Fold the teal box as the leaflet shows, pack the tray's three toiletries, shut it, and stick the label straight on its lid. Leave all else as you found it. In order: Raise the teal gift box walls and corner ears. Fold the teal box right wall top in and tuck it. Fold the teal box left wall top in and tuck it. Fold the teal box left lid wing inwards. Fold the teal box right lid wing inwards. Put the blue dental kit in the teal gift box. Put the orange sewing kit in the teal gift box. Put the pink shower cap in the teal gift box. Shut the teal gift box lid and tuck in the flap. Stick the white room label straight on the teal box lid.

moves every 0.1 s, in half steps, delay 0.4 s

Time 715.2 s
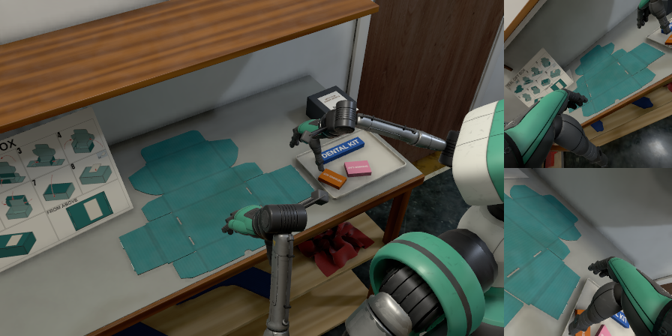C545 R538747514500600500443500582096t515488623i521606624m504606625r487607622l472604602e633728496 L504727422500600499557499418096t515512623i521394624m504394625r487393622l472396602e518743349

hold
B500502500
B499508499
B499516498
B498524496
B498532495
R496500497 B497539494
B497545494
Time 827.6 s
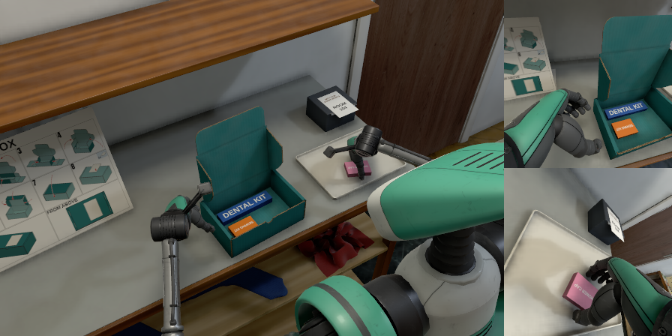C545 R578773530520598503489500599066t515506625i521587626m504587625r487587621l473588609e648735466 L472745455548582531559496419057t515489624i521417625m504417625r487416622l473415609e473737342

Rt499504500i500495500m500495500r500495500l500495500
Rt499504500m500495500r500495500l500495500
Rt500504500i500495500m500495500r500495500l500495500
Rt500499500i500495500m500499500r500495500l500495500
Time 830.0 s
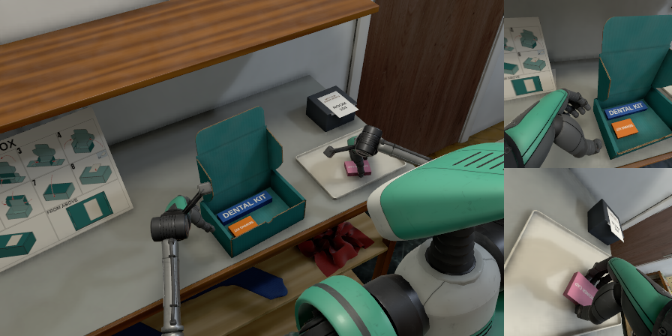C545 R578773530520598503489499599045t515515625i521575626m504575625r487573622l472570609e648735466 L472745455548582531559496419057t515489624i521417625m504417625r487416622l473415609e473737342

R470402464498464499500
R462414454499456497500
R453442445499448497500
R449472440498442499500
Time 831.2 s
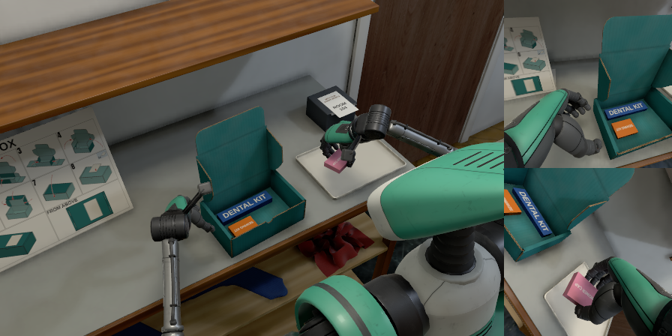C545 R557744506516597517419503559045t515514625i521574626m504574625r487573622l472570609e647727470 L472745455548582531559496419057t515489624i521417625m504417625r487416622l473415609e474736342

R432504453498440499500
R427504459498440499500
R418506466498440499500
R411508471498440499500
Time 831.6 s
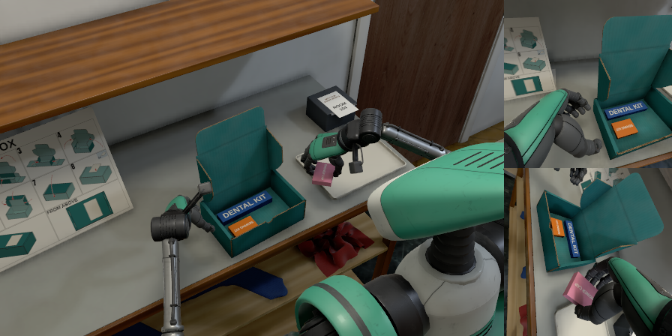C545 R545744494509597521402505519045t515514625i521574626m504574625r487573622l472570609e642728471 L472745455548582531559496419057t515489624i521417625m504417625r487416622l473415609e474736342

R410518475501442498500
R419536480501448498500
R448568490500466500500
R477592500
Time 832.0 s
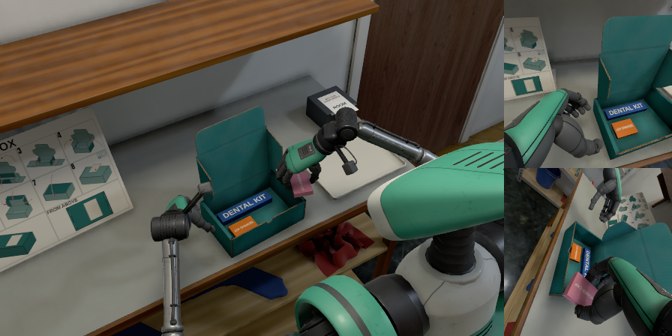C545 R528745486501598522403506476045t515514625i521574626m504574625r487573622l472570609e629728472 L472745455548582531559496419057t515489624i521417625m504417625r487416622l473415609e473736341

R497596505e508532486
R501580503e512526488
R502558501
R500540500
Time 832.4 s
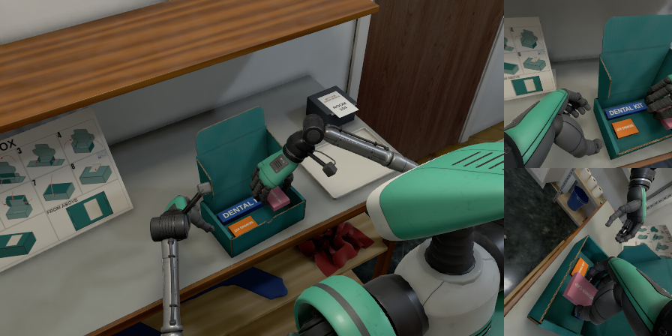C545 R514756482495598521415507447045t515514625i521574626m504574625r487573622l472570609e613728470 L472745455548582531559496419057t515489624i521417625m504417625r487416622l473415609e473736341

R496520507
R493506512t500510499i500494499m500497500
R494500510t500503500i500498500m500499500
R497500505t500499500i500501500m500501500r500501500l500501500
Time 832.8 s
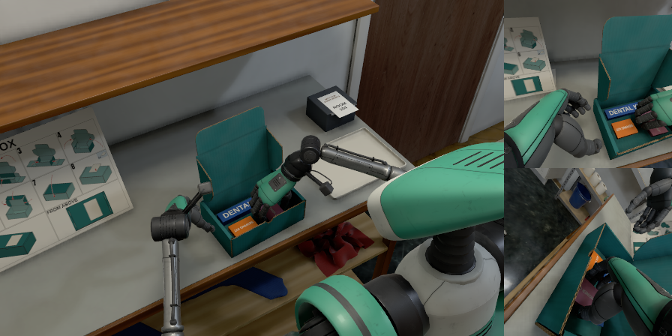C545 R514771483495598521415507447045t515514625i521574626m504574625r487573622l472570609e614733467 L472745455548582531559496419057t515489624i521417625m504417625r487416622l473415609e474736342

Rt500499500i500502500m500501500r500502500l500502500
Rt500499500i500502500m500502500r500503500l500503500
Rt500498500i500503500m500503500r500503500l500503500
Rt500495500i500508500m500506500r500507500l500507500
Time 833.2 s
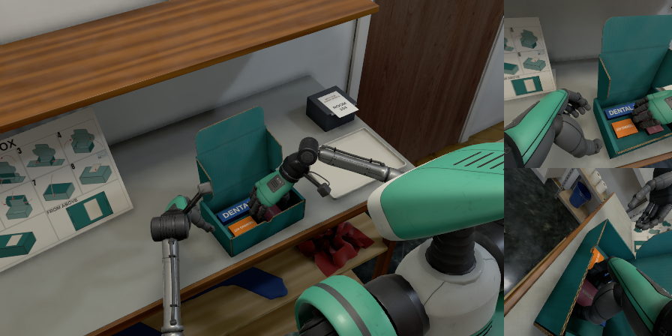C545 R513772485495598521415507447046t515513625i521574626m504575626r487573622l472570609e613734467 L472745455548582531559496419057t515489624i521417625m504417625r487416622l473415609e473736341

Rt500497500i500509500r500507500l501509500
Rt500500499i500508500l500510500
Rt500502500i500505500
R500494500t500502500
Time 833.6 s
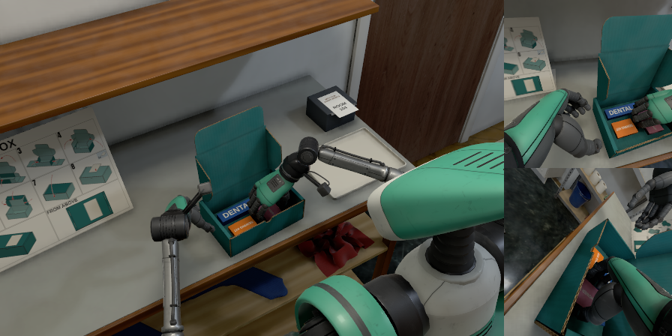C545 R513772485495598521415507447051t515511625i521576626m504578626r487576622l472574609e613734467 L472745455548582531559496419057t515489624i521417625m504417625r487416622l473415609e474736342

R502460497
R504422493t500501500i500499500
R506400490i500498500
R509398489t500503500m500497500r500497500l500498500
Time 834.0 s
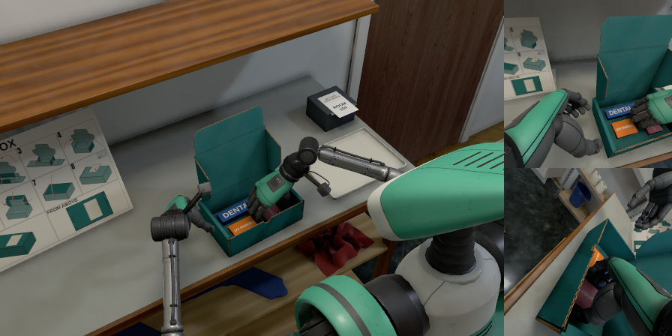C545 R513772485495598521415507447058t515510625i521584625m504582626r487582622l472584609e613734467 L472745455548582531559496419057t515489624i521417625m504417625r487416622l473415609e474736342

R512404484494508503500t500508500i500493500m500491500r500492500l500492500
R515414479485520505500t500511500i500488500m500489500r500489500l500489500
R519438476479532508500t500510500i500488500m500494500r500495500l500491500
R520458474475540511500t500504500i500495500m500496500r500495500l500496500e536508502
